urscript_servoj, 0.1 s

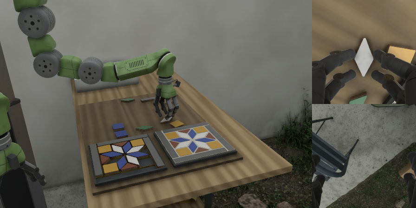R joints 11 -28 87 59 107 162 6, 446 -267 137, 0 0 -100, 0 100 0, 126, tips 18 -74 147, 18 74 147, -18 74 147, -18 -74 147. L joints 32 4 60 38 135 127 -95, 493 458 50, 0 0 -100, 95 -30 0, 25, tips 18 20 147, 18 -21 147, -18 -21 146, -18 20 146. Torso joints 748. Base. Camera 1056 -575 630, -47 78 -41, 87 49 -5
servoj([0.1914, -0.4882, 1.5115, 1.0312, 1.8713, 2.8348, 0.1089]) # right
rq_move(0) # right
set_thumb([0.018, -0.074, 0.147]) # right
set_index([0.018, 0.074, 0.147]) # right
set_middle([-0.018, 0.074, 0.147]) # right
set_ring([-0.018, -0.074, 0.147]) # right
servoj([0.5632, 0.0766, 1.0393, 0.6612, 2.3519, 2.2194, -1.6553]) # left
rq_move(204) # left
set_thumb([0.018, 0.020, 0.147]) # left
set_index([0.018, -0.021, 0.147]) # left
set_middle([-0.018, -0.021, 0.146]) # left
set_ring([-0.018, 0.020, 0.146]) # left
set_torso([0.748])
set_base([0.000, 0.000, 0.0000])

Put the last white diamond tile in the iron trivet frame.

servoj([0.5636, 0.0756, 1.0085, 0.6716, 2.3733, 2.1850, -1.6346]) # left
set_index([0.018, -0.022, 0.147]) # left
set_base([0.000, 0.000, 0.0002])
